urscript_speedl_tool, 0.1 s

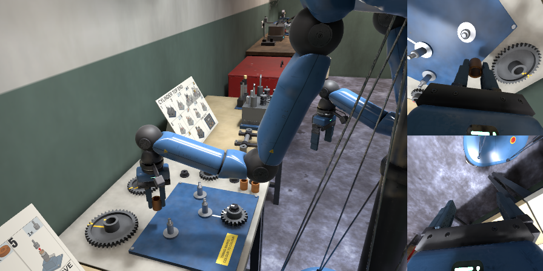R 460 589 1124, 0 100 0, -76 0 -65, 94. L -169 597 776, 0 100 0, -98 0 -18, 29. Base. Camera 697, -2 43 90, 100 4 0

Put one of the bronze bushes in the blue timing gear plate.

speedl(in_tool([0.000, 0.000, 0.000, 0.00, 0.00, 0.00]), a=5) # right
rq_move(0) # right
speedl(in_tool([0.148, -0.089, -0.021, 0.00, 0.00, 0.00]), a=5) # left
rq_move(203) # left
set_base([0.000, 0.000, 0.00])
